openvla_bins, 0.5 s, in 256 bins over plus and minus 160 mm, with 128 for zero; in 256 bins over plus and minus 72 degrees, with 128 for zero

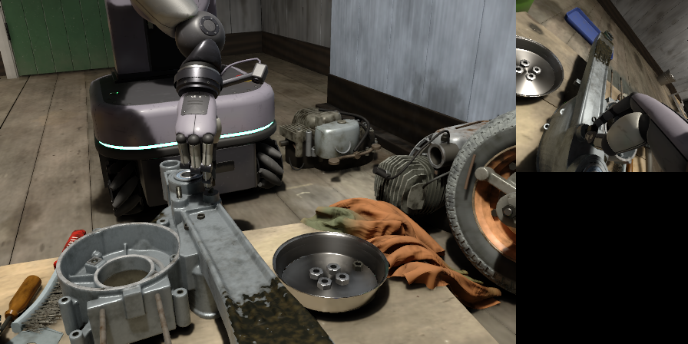R -68 9 620, 4 92 39, -6 39 -92, 3, tips 14 27 104, 13 49 105, 6 37 57, -8 34 50. Camera 465, -4 -92 -39

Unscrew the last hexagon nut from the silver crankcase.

128 129 126 125 32 87 0 128 128 128 128 128 128 128 128 127 128 129 127
